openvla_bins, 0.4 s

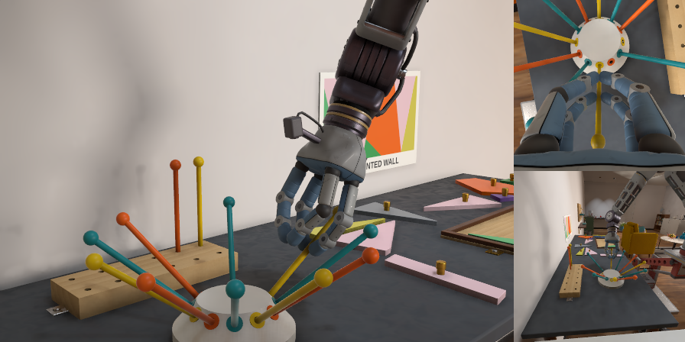R 58 86 738, -37 92 -10, -56 -14 82, 0, tips 18 -6 146, 18 7 146, -18 9 147, -18 -11 147. Base. Camera 326, 0 -98 -18

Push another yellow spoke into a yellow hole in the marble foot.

128 129 128 128 128 128 0 128 124 129 128 132 129 128 132 129 128 125 129 128 128 128
